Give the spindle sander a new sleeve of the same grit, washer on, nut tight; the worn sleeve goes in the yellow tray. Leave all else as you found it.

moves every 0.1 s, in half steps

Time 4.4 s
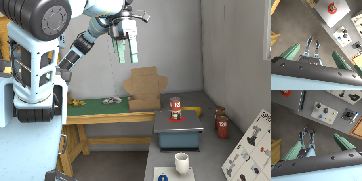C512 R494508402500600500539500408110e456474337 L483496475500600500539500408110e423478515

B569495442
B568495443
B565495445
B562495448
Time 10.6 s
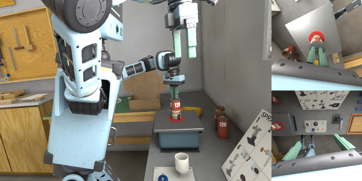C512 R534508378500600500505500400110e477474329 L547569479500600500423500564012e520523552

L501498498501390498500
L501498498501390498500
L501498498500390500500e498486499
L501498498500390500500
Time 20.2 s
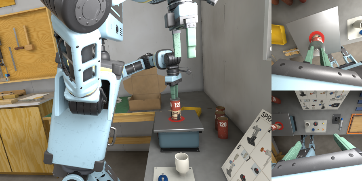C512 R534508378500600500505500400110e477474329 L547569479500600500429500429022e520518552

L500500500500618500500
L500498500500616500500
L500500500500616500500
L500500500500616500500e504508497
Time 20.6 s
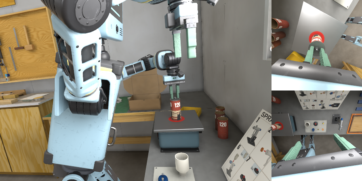C512 R534508378500600500505500400110e477474329 L547569479500600500400500509022e520521552

L500500500500616500500
L500500500500616500500
L500500500500616500500e501506498
L500502500500616500500
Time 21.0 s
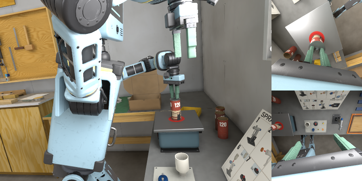C512 R534508378500600500505500400110e477474329 L547569479500600500443500582022e521523552

L500500500500616500500
L500502500500614500500e503508499
L501500498500618500500
L500498500500616500500
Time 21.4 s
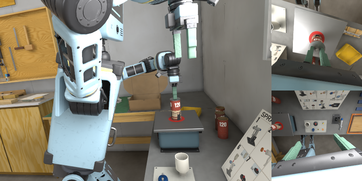C512 R535508378500600500505500400110e478474329 L547569479500600500527500596022e521525551

L500498500500608500478e500506500
L499500502500568500500
L500502500
hold
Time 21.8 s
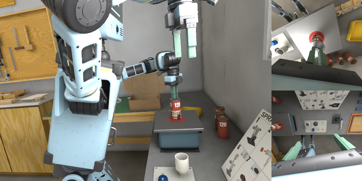C512 R534508378500600500505500400110e477474329 L547569479501600500571499570012e521526551

hold
hold
L500502500499452502500
L500502500500404500500
L500502500500386500500e497486501
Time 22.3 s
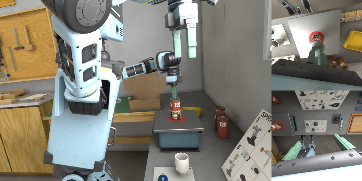C512 R534508378500600500505500400110e477474329 L547569479500600500543500590012e521526551

L500502500500384500500
L500502500500384500500
L498502499500386500500
L498502499500386500500e497486501
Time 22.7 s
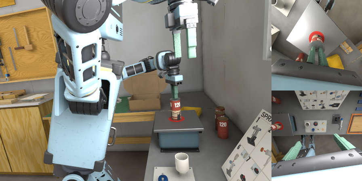C512 R535508378500600500505500400110e477474329 L547569479500600500459500591012e521524552

L499502497500386500500
L499502497500386500500
L499502497500386500500
L499502497500386500500e498486499
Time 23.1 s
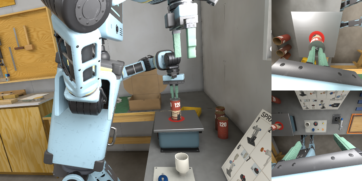C512 R534508378500600500505500400110e477474329 L547568479500600500404500529012e520522552

L501502498500386500500
L501502498500386500500
L501502498500386500500e498488499
L501502498500386500500
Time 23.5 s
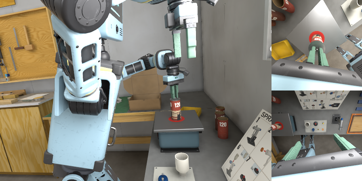C512 R534508378500600500505500400110e477474329 L547568479500600500416500446012e520519552

L501502498500386500500
L501500498500386500500e498486499
L501500498500386500500
L501500498500386500500
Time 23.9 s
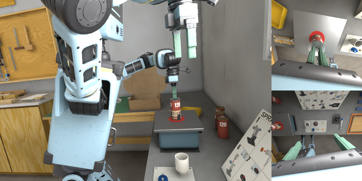C512 R534508378500600500505500400110e478474329 L547568479500600500486500401012e519516552

L501500498500386500500e496484500
L501502498501386498500
L501502498501384498500e495478496
L501502498500384500500
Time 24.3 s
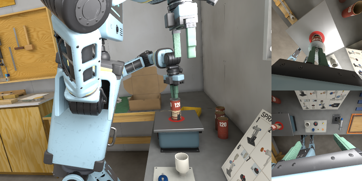C512 R534508378500600500505500400110e477474329 L547568479500600500566500425012e518512551

L500502500500392500500
L500502500500426500500
L500502500500464500510
L500502500500486500500
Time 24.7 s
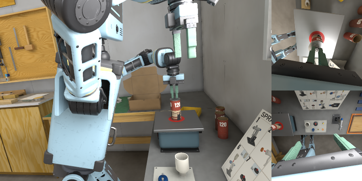C512 R534508378500600500505500400110e477474329 L547569479500600500596500472019e518510551

hold
hold
hold
hold
L500500500500548500500
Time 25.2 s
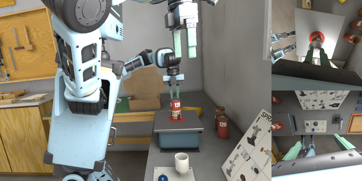C512 R534508378500600500505500400110e477474329 L547569479500600500595500469022e518510551

L500500500500596500500e502506501
L500500500500614500500
L500500500500616500500
L500500500500616500500
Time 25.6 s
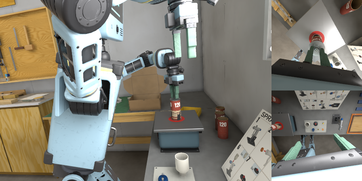C512 R534508378500600500505500400110e477474329 L547568479500600500540500408022e519513552

L500500500500616500500e503510499
L500500500500616500500
L500500500500616500500
L500502500500616500500
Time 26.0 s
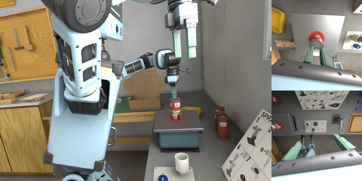C512 R534508378500600500505500400110e477474329 L547569479500600500455500411022e519517552

L502500501500616500500e503510499
L500500500500614500500
L498500499500616500500
L500500500502618501500e504508497
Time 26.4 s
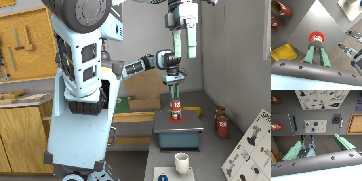C512 R534508378500600500505500400110e477474329 L547568479500600500403500477022e520520552

L500500500500616500500
L500500500500616500500
L500502500500616500500e503512499
L500500500500618500500
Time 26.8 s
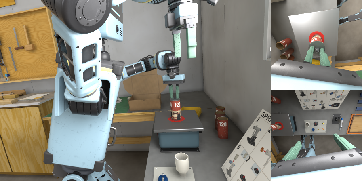C512 R535508378500600500505500400110e477474329 L547569479500600500420500560022e520522552

L500500500500616500500
L500500500500614500500e503510499
L500500500500616500500
L500500500500618500500e501506498
